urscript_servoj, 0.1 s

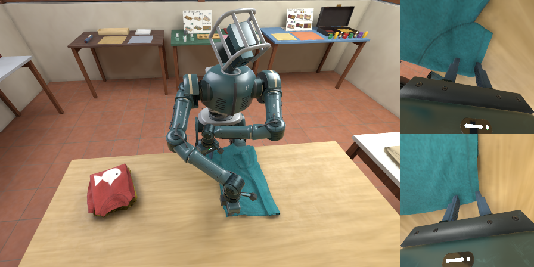R joints 79 17 -90 64 -98 82 -43, 565 -93 15, 1 1 -100, 100 1 1, 38. L joints 84 -13 -103 95 -97 79 135, 267 -145 15, 0 0 -100, 43 -90 0, 36. Torso joints 343. Base. Camera 908 -269 842, -71 9 -70, 12 99 1
servoj([1.3839, 0.2925, -1.5654, 1.1110, -1.7122, 1.4387, -0.7537]) # right
rq_move(168) # right
servoj([1.4596, -0.2307, -1.7943, 1.6514, -1.6961, 1.3867, 2.3555]) # left
rq_move(171) # left
set_torso([0.343])
set_base([0.000, 0.000, 0.0000])

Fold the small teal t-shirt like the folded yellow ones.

servoj([1.3802, 0.2881, -1.5669, 1.1014, -1.7126, 1.4362, -0.7584]) # right
servoj([1.4568, -0.2306, -1.7977, 1.6481, -1.6967, 1.3848, 2.3528]) # left
set_base([0.000, 0.000, -0.0001])
